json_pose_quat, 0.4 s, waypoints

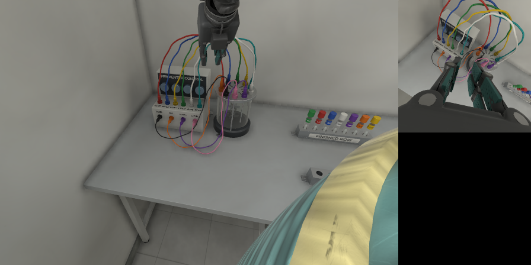R 650 -44 414, 62 -10 -77, -16 -99 0, 26. Base. Camera 134 133 602, 73 -20 -66, -27 -96 -1
{"arm": {"position": [0.650, -0.044, 0.414], "rotation": [0.027, 0.939, -0.076, 0.335], "gripper": 0.026}, "base": [0.000, 0.000, 0.000]}

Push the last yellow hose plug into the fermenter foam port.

{"arm": {"position": [0.643, -0.034, 0.411], "rotation": [0.033, 0.936, -0.100, 0.337]}}
